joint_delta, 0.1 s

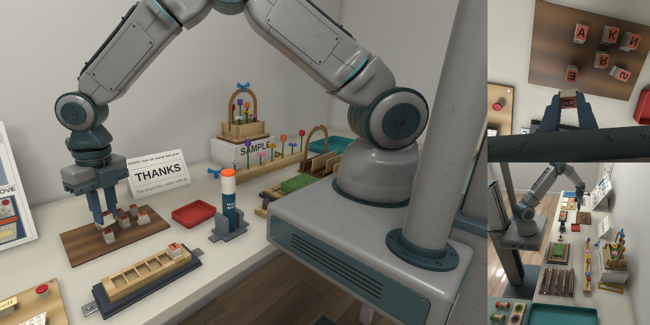R joints -48 47 5 88 -6 46 38, 425 451 89, 1 0 -100, 29 -96 1, 21. Torso joints 545. Base. Camera -141 550 385, 71 -62 -34, -66 -75 0

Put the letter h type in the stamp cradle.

R452468445564561467698496 B500500500
